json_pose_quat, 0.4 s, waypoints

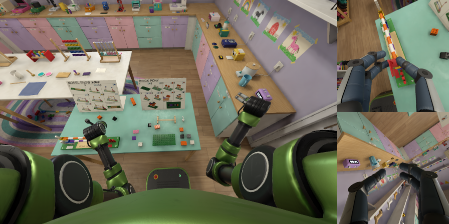R 515 -473 1156, 83 -12 -54, 37 85 38, 29, tips 0 -24 146, 12 22 147, -12 22 146. L 400 487 977, 3 69 -73, 89 -34 -29, 15, tips 0 15 145, 12 -23 147, -12 -12 147. Base. Head -2 58. Camera 101 -3 1694, 53 -2 -85, -4 -100 0
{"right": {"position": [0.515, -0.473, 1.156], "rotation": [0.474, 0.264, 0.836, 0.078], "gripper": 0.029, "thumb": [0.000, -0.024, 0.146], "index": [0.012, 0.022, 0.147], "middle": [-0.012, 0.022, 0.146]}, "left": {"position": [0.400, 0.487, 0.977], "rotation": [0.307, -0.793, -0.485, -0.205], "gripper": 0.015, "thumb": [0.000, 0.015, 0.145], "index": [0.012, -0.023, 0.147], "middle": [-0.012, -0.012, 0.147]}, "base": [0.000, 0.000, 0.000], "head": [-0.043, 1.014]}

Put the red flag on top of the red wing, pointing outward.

{"right": {"rotation": [0.476, 0.263, 0.836, 0.076], "thumb": [0.000, -0.024, 0.145], "index": [0.012, 0.023, 0.146], "middle": [-0.012, 0.023, 0.146]}, "left": {"position": [0.400, 0.488, 0.966], "rotation": [0.309, -0.782, -0.505, -0.194], "gripper": 0.002, "thumb": [0.000, 0.008, 0.143], "index": [0.012, -0.024, 0.147], "middle": [-0.012, -0.003, 0.143]}, "head": [-0.046, 1.014]}
